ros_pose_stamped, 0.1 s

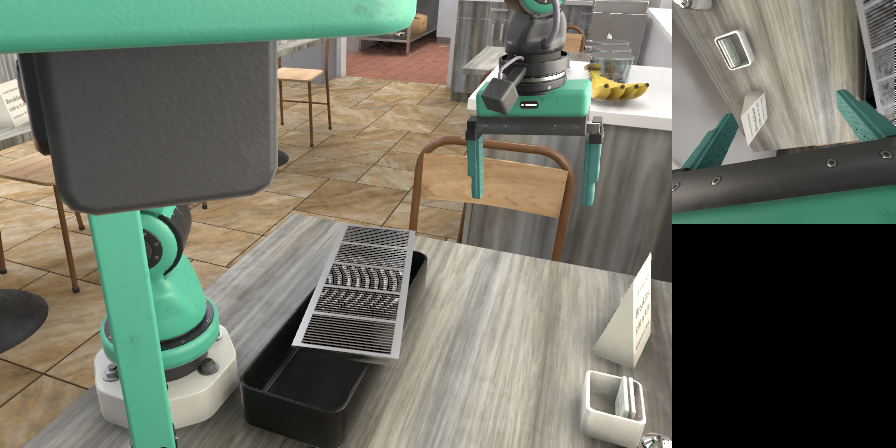R 415 -134 1003, 13 -4 -99, -66 74 -12, 110. Camera -28 -612 1251, 35 83 -43, 92 -38 1
pose: {position: {x: 0.4151, y: -0.1344, z: 1.0032}, orientation: {x: -0.358, y: 0.931, z: -0.044, w: 0.054}}
gripper: {position: 0.1100}

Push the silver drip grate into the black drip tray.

pose: {position: {x: 0.4127, y: -0.1161, z: 0.9992}, orientation: {x: -0.390, y: 0.918, z: -0.048, w: 0.062}}
